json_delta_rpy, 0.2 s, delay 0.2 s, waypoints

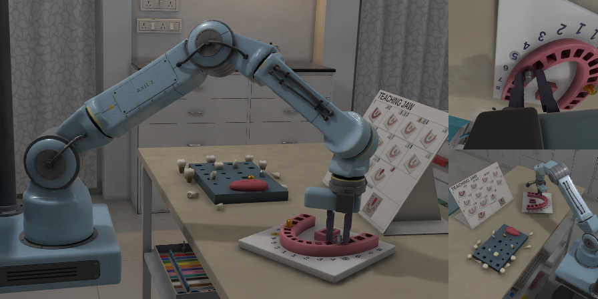R 588 -299 56, 0 0 -100, -87 50 0, 20. Base. Camera 41 -1372 494, 26 94 -23, 96 -26 3

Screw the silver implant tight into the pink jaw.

{"arm": {"position": {"x": 0.2, "y": 5.7, "z": -0.4}, "rotation": {"roll": -0.1, "pitch": 0.0, "yaw": 43.8}}, "base": {"forward": 0.1, "left": -0.5, "turn_left": 0.0}}
